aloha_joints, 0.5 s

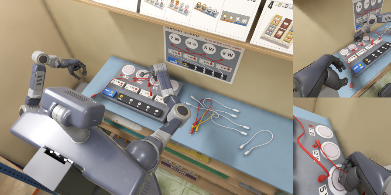R joints 1 73 -73 43 67 -51 -3, 662 61 43, 0 0 -100, 74 67 0, 0, tips 17 39 107, 19 52 108, 6 43 70, -10 40 62, -21 40 56. L joints 90 67 -50 102 95 -97 1, 384 376 228, -7 -33 -94, -98 21 0, 24, tips 15 -27 125, 24 -67 125, 6 -66 125, -10 -40 66, -22 -39 59. Torso joints 526. Base. Camera -112 -419 1202, 44 33 -83, 47 -88 -9
[1.570, 1.166, -0.875, 1.772, 1.659, -1.687, 0.019, 0.25, 0.015, -0.027, 0.125, 0.024, -0.067, 0.125, 0.006, -0.066, 0.125, -0.010, -0.040, 0.066, -0.022, -0.039, 0.059, 0.013, 1.268, -1.270, 0.746, 1.177, -0.894, -0.053, 0.00, 0.017, 0.039, 0.107, 0.019, 0.052, 0.108, 0.006, 0.043, 0.070, -0.010, 0.040, 0.062, -0.021, 0.040, 0.056, 0.526, 0.000, 0.000, 0.000]

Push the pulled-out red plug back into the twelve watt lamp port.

[1.558, 1.158, -0.883, 1.781, 1.646, -1.674, 0.037, 0.25, 0.015, -0.027, 0.125, 0.024, -0.067, 0.125, 0.006, -0.066, 0.125, -0.010, -0.040, 0.066, -0.021, -0.039, 0.060, 0.015, 1.414, -1.203, 0.798, 1.218, -1.046, -0.026, 0.00, 0.018, 0.048, 0.102, 0.021, 0.043, 0.103, 0.006, 0.044, 0.064, -0.010, 0.040, 0.058, -0.021, 0.041, 0.052, 0.526, 0.000, 0.000, 0.000]
